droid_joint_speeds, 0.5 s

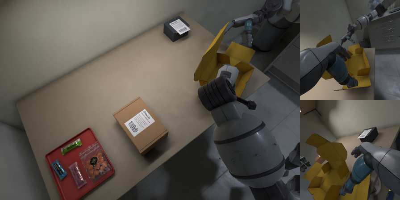R joints 50 61 -34 84 129 -42 1, 744 -367 103, -3 90 -44, 100 0 -5, 119, tips 21 -19 149, 30 136 151, 6 135 152. L joints 80 27 -50 84 99 -77 -42, 731 -15 168, -18 -24 -95, -7 97 -23, 89, tips 22 -3 153, 30 -113 155, 6 -112 154. Torso joints 469. Base. Camera 846 434 776, 22 -40 -89, -91 -41 -4

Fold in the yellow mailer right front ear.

[0.03, -0.03, 0.04, -0.10, 0.10, 0.01, 0.13, 0.17, 0.000, 0.023, 0.002, -0.001, -0.030, 0.002, 0.000, -0.035, -0.001, 0.02, -0.12, -0.30, 0.19, -0.67, 0.38, 1.04, 0.57, 0.000, -0.032, 0.000, 0.000, 0.035, 0.000, 0.000, 0.035, 0.000, -0.001, 0.000, 0.000, 0.000]
